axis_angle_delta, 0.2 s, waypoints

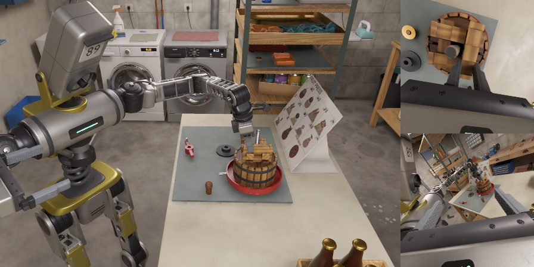R 319 -214 413, 8 99 -7, 96 -9 -25, 110. L 440 423 183, 20 15 -97, 62 -79 0, 25. Base. Camera 915 -430 836, -54 65 -53, 77 64 0

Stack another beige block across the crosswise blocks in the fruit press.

right position: 0.0 0.1 0.0
left position: 0.0 0.0 -0.1; rotation: -0.40 0.88 -0.26 0.1; gripper: 3.7
base: 0.0 0.0 0.0
